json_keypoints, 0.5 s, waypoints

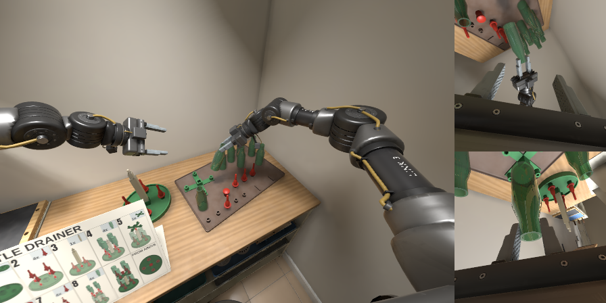R 686 -77 269, 11 74 -66, -98 20 6, 30. L 618 149 376, 43 -70 -57, 81 2 59, 76. Base. Head -9 40. Camera 134 -13 712, 75 -12 -65, -15 -99 0
{"right": {"points": [672.6, -166.2, 347.9, 710.7, -82.2, 267.2, 661.8, -72.0, 270.3]}, "left": {"points": [566.6, 232.8, 444.4, 657.0, 149.4, 404.9, 579.7, 147.6, 348.1]}, "base": [0.0, 0.0, 0.000], "head": [-0.152, 0.702]}

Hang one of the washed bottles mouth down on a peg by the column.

{"right": {"points": [580.0, -113.2, 373.0, 602.7, 4.2, 358.9, 582.5, 6.7, 362.2]}, "left": {"points": [503.4, 340.8, 418.0, 555.6, 223.6, 433.8, 498.6, 227.1, 356.6]}}
